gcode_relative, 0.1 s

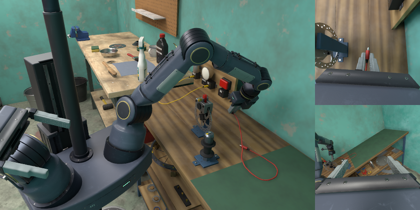R 286 -174 354, 66 69 -29, 64 -72 -27, 110. L 260 602 110, -47 15 -87, 43 90 -8, 11. Base. Camera 711 -287 664, -63 60 -49, 69 73 0

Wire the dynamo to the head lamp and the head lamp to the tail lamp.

T2 G91 G1 X-23.1 Y7.6 Z1.8 A0.4 B0.0 C-0.5 S0.1
